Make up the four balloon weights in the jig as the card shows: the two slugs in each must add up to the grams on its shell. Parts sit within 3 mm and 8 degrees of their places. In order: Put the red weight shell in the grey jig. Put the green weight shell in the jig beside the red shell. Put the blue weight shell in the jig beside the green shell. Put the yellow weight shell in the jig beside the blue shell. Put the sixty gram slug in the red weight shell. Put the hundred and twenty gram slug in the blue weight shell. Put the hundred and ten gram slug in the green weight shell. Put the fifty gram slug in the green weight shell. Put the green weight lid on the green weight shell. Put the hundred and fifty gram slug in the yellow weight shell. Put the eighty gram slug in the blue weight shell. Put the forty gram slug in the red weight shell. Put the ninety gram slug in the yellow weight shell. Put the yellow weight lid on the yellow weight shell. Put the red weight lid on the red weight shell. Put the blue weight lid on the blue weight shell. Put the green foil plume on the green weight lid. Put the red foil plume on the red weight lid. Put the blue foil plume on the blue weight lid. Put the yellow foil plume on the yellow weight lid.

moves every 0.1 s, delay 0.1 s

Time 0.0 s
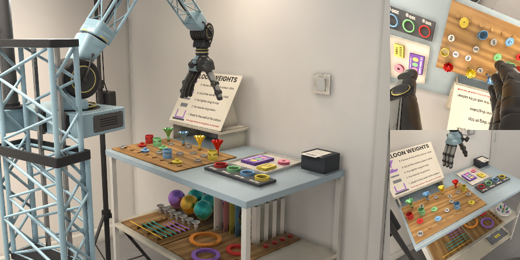C511 R508568788500600500419500559152t500408676i530590678m500590678r470590678e452435709

hold
Ri500503499r500503499
Ri500513494r500513494
Ri500520490r500520490
Ri500528483r500528483
Ri500522485r500522485
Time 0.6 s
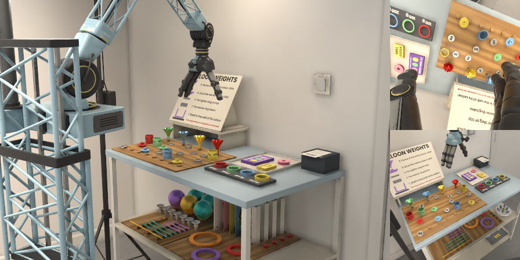C511 R508568788500600500419500559152t500408676i530610668m500590678r470610668e452435709

Ri500512491r500512491
Ri500506495r500506495
Ri500503497r500503497
hold
Ri500502498r500502498
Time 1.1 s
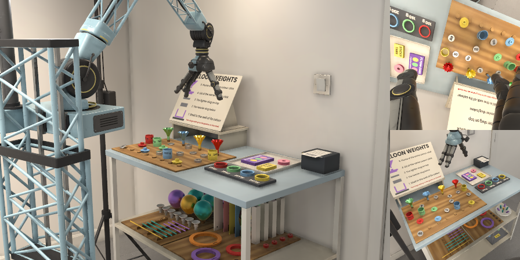C511 R508568788500600500419500559152t500407676i530623659m500590678r470623659e452435709

R500499500i500504496r500504496
Re498503498
Ri500504496r500504496e497506497
Ri500504496r500504496e496507497
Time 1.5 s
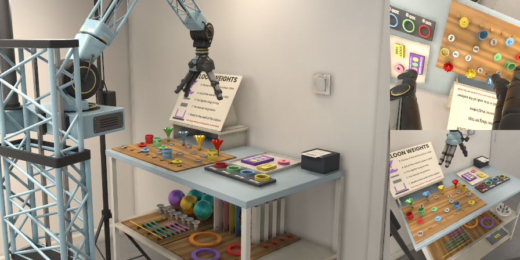C511 R508568788500600500419500559152t500407676i530622659m500590678r470622659e452437709

Re496508496
Ri500503497r500503497e496509496
Re495511495
Re495512495
